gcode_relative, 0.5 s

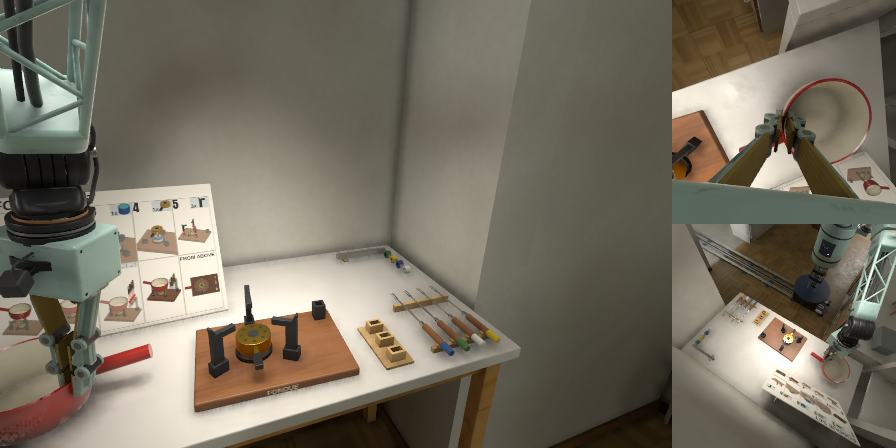R 1006 411 787, 4 9 -100, 45 89 10, 8. Camera 462 223 1200, 87 -36 -34, -37 -93 3

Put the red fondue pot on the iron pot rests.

G91 G1 X0.7 Y-3.0 Z37.5 A-0.4 B0.7 C-13.0 S0.2
